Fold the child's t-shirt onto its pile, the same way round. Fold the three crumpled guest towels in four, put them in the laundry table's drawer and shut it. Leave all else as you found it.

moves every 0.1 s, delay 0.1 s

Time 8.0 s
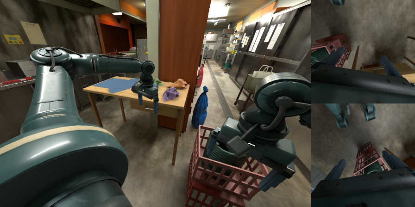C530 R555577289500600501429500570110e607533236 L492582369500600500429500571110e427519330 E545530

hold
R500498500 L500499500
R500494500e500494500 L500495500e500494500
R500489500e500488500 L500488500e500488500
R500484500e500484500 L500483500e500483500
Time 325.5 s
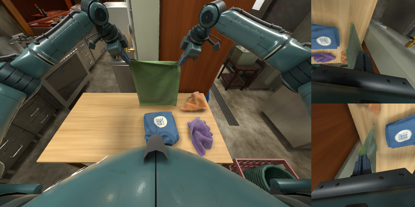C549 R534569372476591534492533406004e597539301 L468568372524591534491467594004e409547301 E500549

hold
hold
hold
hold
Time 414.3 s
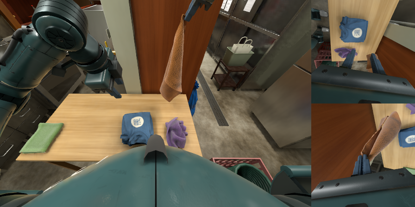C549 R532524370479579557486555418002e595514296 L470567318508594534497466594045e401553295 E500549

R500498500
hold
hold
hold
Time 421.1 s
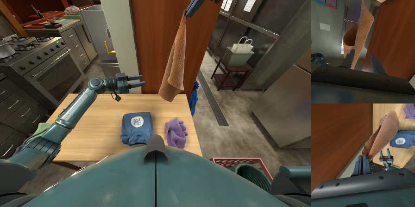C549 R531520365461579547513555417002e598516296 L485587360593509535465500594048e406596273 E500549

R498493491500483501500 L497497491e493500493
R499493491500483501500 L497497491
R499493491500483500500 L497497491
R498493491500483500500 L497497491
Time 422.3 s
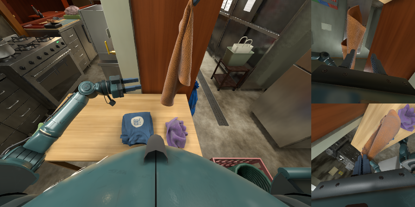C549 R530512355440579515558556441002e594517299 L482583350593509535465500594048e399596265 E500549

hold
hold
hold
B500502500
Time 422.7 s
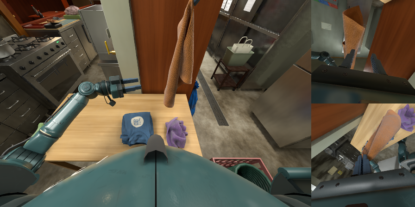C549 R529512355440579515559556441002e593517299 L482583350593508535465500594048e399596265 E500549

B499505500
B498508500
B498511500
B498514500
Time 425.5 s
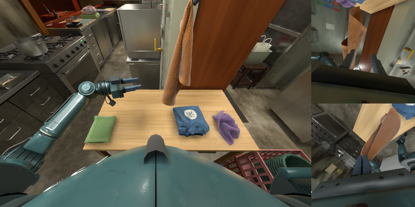C549 R529512355440579515558556441002e593517299 L482583350593508535465500594048e399596265 E500549

B494531501
B495530500
B496529500
B496527500
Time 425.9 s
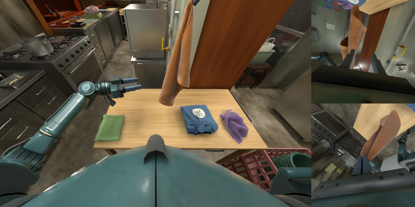C549 R529512355440579515558556441002e593517299 L482583350593508535465500594048e399596265 E500549

B496524500
B496521500
B497519500
B497517500
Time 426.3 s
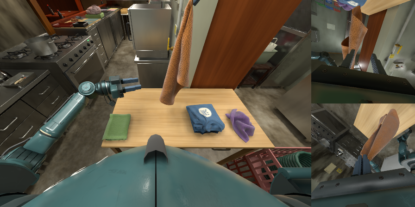C549 R529512355440579515558556441002e593517299 L482583350593508535465500594048e399596265 E500549

B498515500
B498512500
B498509500
B499506500
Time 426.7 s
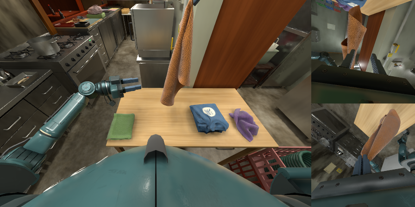C549 R529512355440579515558556441002e594517299 L482583350593508535465500594048e400596265 E500549

hold
hold
hold
hold
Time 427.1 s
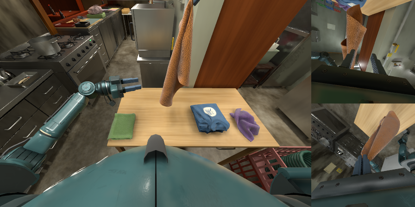C549 R529512355440579515558556441002e593517299 L482583350593508535465500594048e399596265 E500549

hold
hold
hold
hold
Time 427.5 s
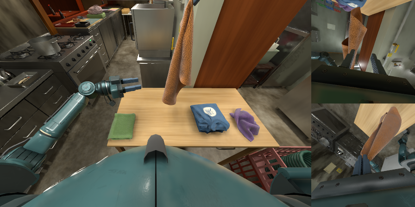C549 R529512355440579515558556441002e593517299 L482583350593508535465500594048e399596265 E500549

hold
hold
hold
hold
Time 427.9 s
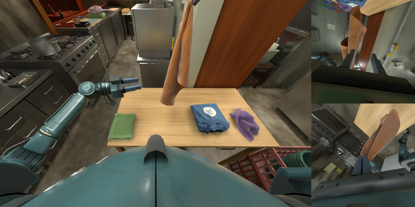C549 R529512355440579515558556441002e593517299 L482583350593508535465500594048e399596265 E500549

hold
hold
hold
hold
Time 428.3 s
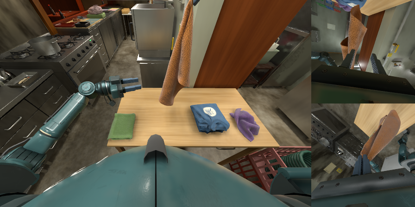C549 R529512355440579515558556441002e593517299 L482583350593508535465500594048e399596265 E500549

hold
hold
hold
hold
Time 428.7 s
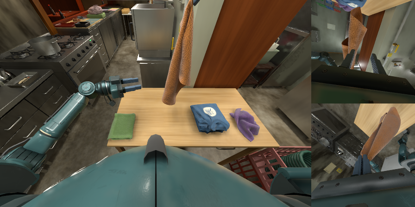C549 R529512355440579515558556441002e593517299 L482583350593508535465500594048e399596265 E500549

hold
hold
hold
hold
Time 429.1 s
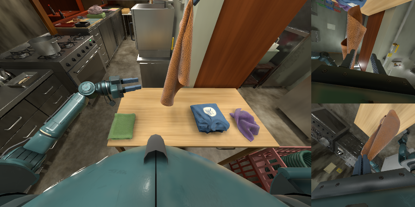C549 R529512355440579515558556441002e593517299 L482583350593508535465500594048e399596265 E500549

hold
hold
hold
hold
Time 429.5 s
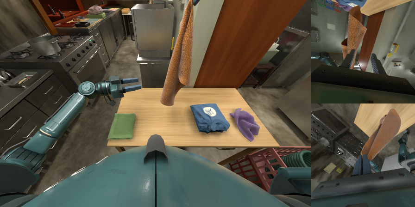C549 R529512355440579515558556441002e593517299 L482583350593508535465500594048e399596265 E500549

hold
hold
hold
hold
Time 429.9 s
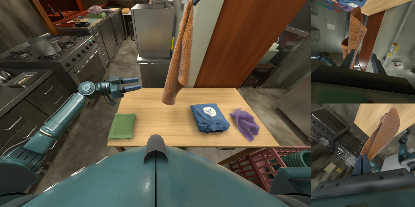C549 R529512355440579515558556441002e593517299 L482583350593508535465500594048e399596265 E500549

hold
hold
hold
hold
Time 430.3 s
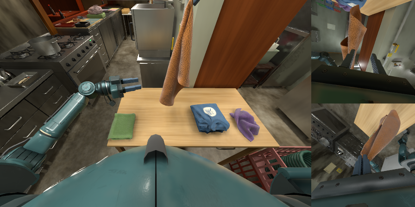C549 R529512355440579515558556441002e593517299 L482583350593508535465500594048e399596265 E500549

hold
hold
hold
hold
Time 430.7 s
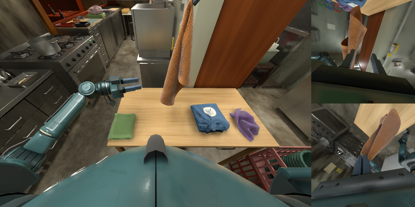C549 R529512355440579515558556441002e593517299 L482583350593508535465500594048e399596265 E500549

hold
hold
hold
hold
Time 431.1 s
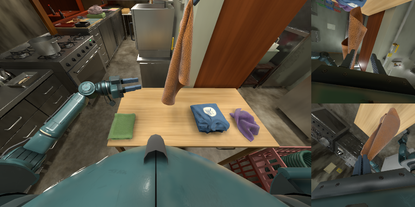C549 R529512355440579515558556441002e593517299 L482583350593508535465500594048e399596265 E500549

hold
hold
hold
hold
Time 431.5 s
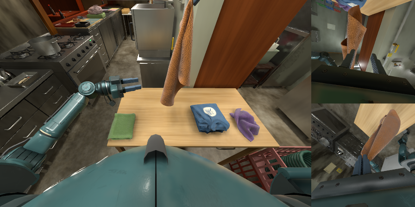C549 R529512355440579515558556441002e593517299 L482583350593508535465500594048e399596265 E500549

hold
hold
hold
hold
hold
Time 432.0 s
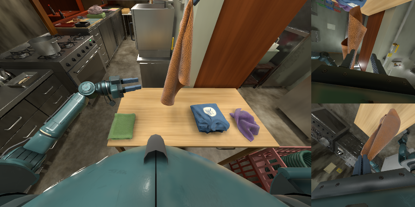C549 R529512355440579515558556441002e593517299 L482583350593508535465500594048e399596265 E500549

hold
hold
hold
hold
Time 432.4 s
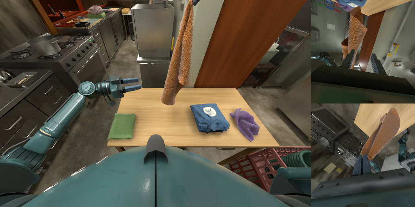C549 R529512355440579515558556441002e593517299 L482583350593508535465500594048e399596265 E500549

hold
hold
hold
hold
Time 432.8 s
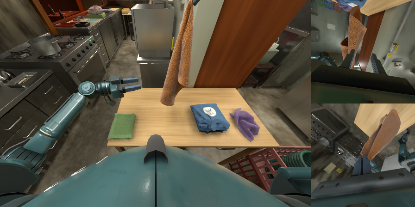C549 R529512355440579515558556441002e593517299 L482583350593508535465500594048e399596265 E500549

hold
hold
hold
hold
hold
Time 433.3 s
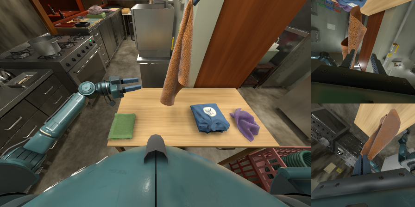C549 R529512355440579515558556441002e593517299 L482583350593508535465500594048e399596265 E500549

hold
hold
hold
hold
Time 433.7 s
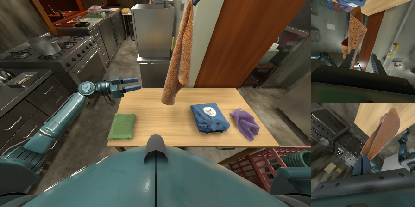C549 R529512355440579515558556441002e593517299 L482583350593508535465500594048e399596265 E500549

hold
hold
hold
hold
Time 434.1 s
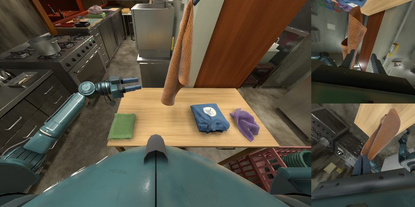C549 R529512355440579515558556441002e593517299 L482583350593508535465500594048e399596265 E500549

hold
hold
hold
R499500498500497500500 L500502498500501500500
R498501496500495500500 L499504496500503500500
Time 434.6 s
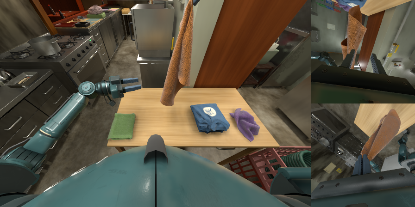C549 R529512355440579514559556442002e593517299 L482584350594508534466500594048e399596265 E500549

R498502494500493500500 L498506495500504500500
R498502493500492500500 L498507495500504500500
R497501493500491500500 L499507494500504500500
R496502493500491500500 L499507493500505500500
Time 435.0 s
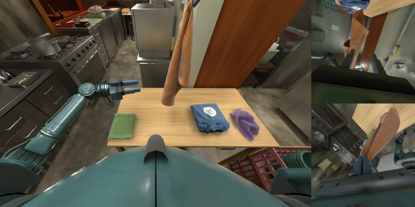C549 R528513352439579507566556449002e592518300 L481587347596508528472500596048e400597264 E500549

R496502492500490500500 L498508493500505500500
R497502492500489500500 L498509493500505500500
R497502491500489500500 L498510492500506500500
R496502491500489500500 L498510492500506500500
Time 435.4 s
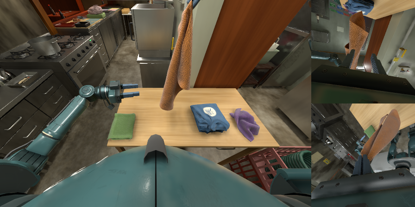C549 R527514349438579498573556460002e590519301 L481590344598508520480500598048e401598263 E500549

R496503491500489500500 L498510492500506500500
R496503490500488500500 L498510491500506500500
R496502490500488500500 L498510491500506500500
R496502490500488500500 L498511491500507500500
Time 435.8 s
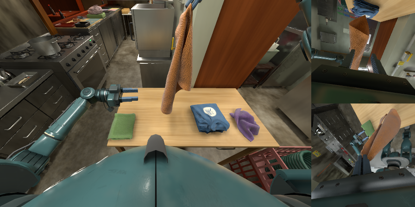C549 R525515344440579487579556473002e588520302 L480595340599508511489500599048e402599263 E500549

R496503490500488500500e495498502 L498511491500507500500
R496503490500487500500e496495500 L498510491500506500500
R496502490500487500500e496494499 L498510492500506501500
R496502490500488500500e496494499 L497510492500506500500
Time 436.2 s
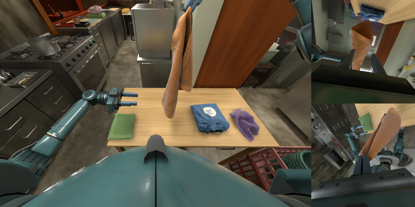C549 R523517340443579476582556489002e586519303 L479600336600508501499500600048e403599264 E500549

R496502491500489500500 L497509492500506500500
R496502491500489500500 L498510491500506500497
R496502491500489500500 L499509492500506500500
R496502492500489500500e494497500 L499509493500506500500
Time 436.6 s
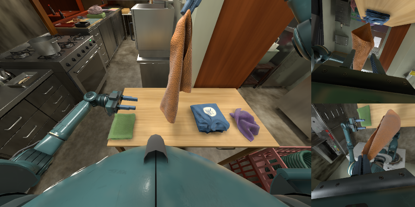C549 R521517336448579467583556503002e583518303 L478604332599508492508500600045e404599264 E500549

R497502492500490500500e498492497 L498508493500505500500
R497502492501491500500e499491497 L498508493500505501500
R497502493501491500500e498491497 L499508493500505501500
R498502494500492500500e497491498 L499507495500504500500
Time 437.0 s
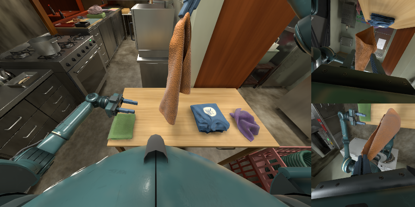C549 R520518333454579460582556515002e582514302 L477607330598509484516500599045e404599265 E500549

R498501495500493500500e497492498 L499506495500503500500
R498501496500494500500e497494498 L499505496500503500500
R499501497e499496499
R500500499
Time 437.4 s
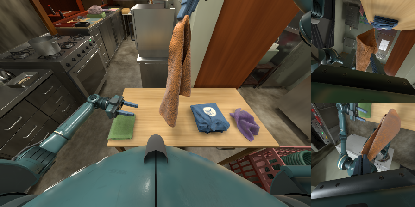C549 R519519331457579456580555522002e581512302 L477610328598508480520500598045e405600266 E500549

L500500500
hold
hold
hold
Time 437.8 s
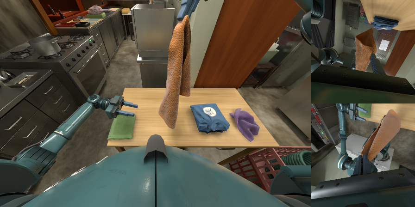C549 R519519331457579456580555522002e581512301 L477610328598508480520500598045e405600266 E500549

hold
hold
hold
hold
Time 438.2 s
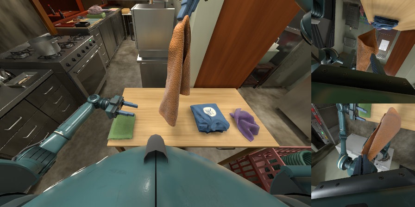C549 R519519331457579456580555522002e581512301 L477610328598508480520500598045e405600266 E500549

hold
hold
hold
hold
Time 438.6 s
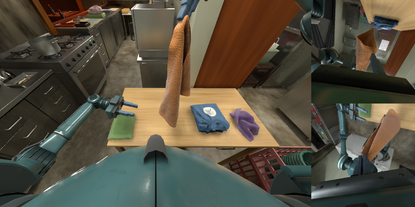C549 R519519331457579456580555522002e581512301 L477610328598508480520500598045e405600266 E500549

hold
hold
hold
hold
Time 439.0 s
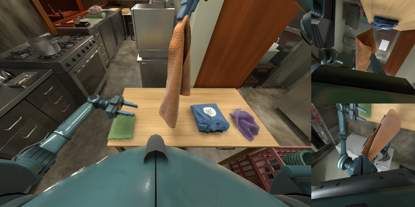C549 R519519331457579456580555522002e581512301 L477610328598508480520500598045e405600266 E500549

hold
hold
hold
hold
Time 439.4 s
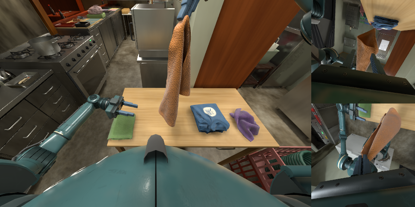C549 R519519331457579456580555522002e581512301 L477610328598508480520500598045e405600266 E500549

hold
hold
hold
hold
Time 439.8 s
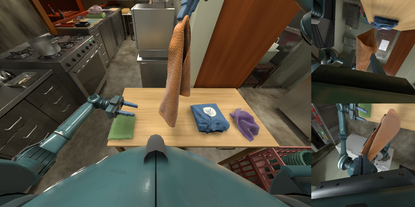C549 R519519331457579456580555522002e581512301 L477610328598508480520500598045e405600266 E500549

hold
hold
hold
hold
